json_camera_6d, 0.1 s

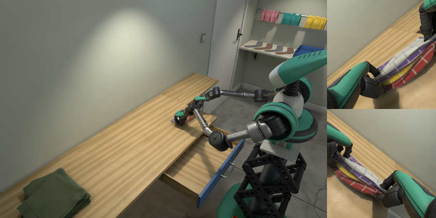R 253 -2 1835, -18 81 55, -83 -43 35, 1, tips 16 36 125, 20 53 126, 4 52 125, -13 48 123, -27 49 109. L 132 95 1741, -1 78 63, 73 44 -53, 15, tips 15 -33 125, 21 -57 127, 4 -71 124, -13 -52 122, -28 -51 109. Base. Camera 1924, 1 -83 -56
{"right": {"position": [0.253, -0.002, 1.835], "rotation": [-0.523, 0.398, -0.754, -0.833, -0.427, 0.352], "gripper": 0.001, "thumb": [0.016, 0.036, 0.125], "index": [0.020, 0.053, 0.126], "middle": [0.004, 0.052, 0.125], "ring": [-0.013, 0.048, 0.123], "little": [-0.027, 0.049, 0.109]}, "left": {"position": [0.132, 0.095, 1.741], "rotation": [0.686, -0.448, 0.573, 0.727, 0.437, -0.530], "gripper": 0.015, "thumb": [0.015, -0.033, 0.125], "index": [0.021, -0.057, 0.127], "middle": [0.004, -0.071, 0.124], "ring": [-0.013, -0.052, 0.122], "little": [-0.028, -0.051, 0.109]}, "base": [0.000, 0.000, 0.000]}

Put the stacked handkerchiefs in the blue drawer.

{"right": {"position": [0.252, -0.001, 1.836], "rotation": [-0.523, 0.398, -0.754, -0.833, -0.426, 0.353], "gripper": 0.000, "thumb": [0.019, 0.066, 0.111], "index": [0.019, 0.034, 0.118], "middle": [0.005, 0.044, 0.121], "ring": [-0.012, 0.047, 0.122], "little": [-0.027, 0.049, 0.109]}, "left": {"position": [0.131, 0.100, 1.744], "rotation": [0.686, -0.448, 0.574, 0.728, 0.431, -0.533], "gripper": 0.000, "thumb": [0.015, -0.038, 0.124], "index": [0.021, -0.052, 0.125], "middle": [0.004, -0.072, 0.125], "ring": [-0.013, -0.054, 0.122], "little": [-0.028, -0.052, 0.109]}, "base": [0.000, 0.000, 0.000]}
